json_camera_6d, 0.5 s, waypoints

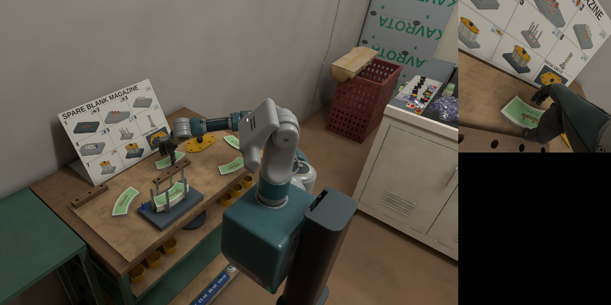R -255 21 1418, -5 79 61, -60 -51 61, 58, tips 15 10 125, 24 83 126, 6 83 126, -10 40 66, -22 39 59. Base. Camera 936, 5 -79 -61
{"arm": {"position": [-0.255, 0.021, 1.418], "rotation": [-0.796, 0.342, -0.499, -0.603, -0.512, 0.612], "gripper": 0.058, "thumb": [0.015, 0.010, 0.125], "index": [0.024, 0.083, 0.126], "middle": [0.006, 0.083, 0.126], "ring": [-0.010, 0.040, 0.066], "little": [-0.022, 0.039, 0.059]}, "base": [0.000, 0.000, 0.000]}

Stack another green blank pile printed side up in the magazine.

{"arm": {"position": [-0.258, 0.030, 1.428], "rotation": [-0.796, 0.342, -0.499, -0.603, -0.513, 0.611], "gripper": 0.049, "thumb": [0.015, 0.010, 0.125], "index": [0.024, 0.075, 0.126], "middle": [0.006, 0.074, 0.126], "ring": [-0.010, 0.040, 0.065], "little": [-0.021, 0.040, 0.059]}, "base": [0.000, 0.000, 0.000]}
